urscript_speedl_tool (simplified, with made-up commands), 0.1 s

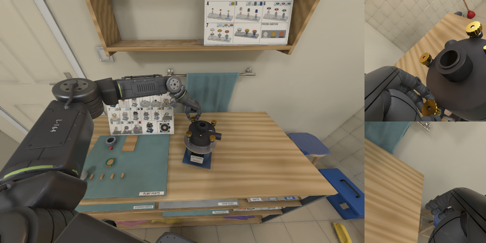R 478 233 146, 0 100 0, 31 0 95, 81, tips 13 -10 103, 18 89 104, 3 90 105, -11 90 102, -24 88 86. L 52 391 461, 0 100 1, -100 0 -8, 14, tips 16 -26 104, 21 -55 105, 4 -51 105, -9 -36 47, -18 -35 42. Base. Head 18 42. Camera 616, 0 67 74, 100 0 0

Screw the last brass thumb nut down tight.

right: speedl(in_tool([0.000, 0.000, 0.000, 0.00, 0.00, 0.00]), a=5)
right: rq_move(0)
right: set_thumb([0.000, 0.000, 0.000])
right: set_index([0.000, 0.000, 0.000])
right: set_middle([0.000, 0.000, 0.000])
right: set_ring([0.000, 0.000, 0.000])
right: set_little([0.000, 0.000, 0.000])
left: speedl(in_tool([0.000, 0.000, 0.000, 0.00, 0.00, 0.00]), a=5)
left: rq_move(251)
left: set_thumb([0.041, 0.101, 0.030])
left: set_index([0.003, -0.060, 0.020])
left: set_middle([-0.010, -0.050, 0.020])
left: set_ring([0.000, 0.000, 0.000])
left: set_little([0.000, 0.000, 0.000])
set_base([0.000, 0.000, 0.00])
set_head([0.00, 0.00])
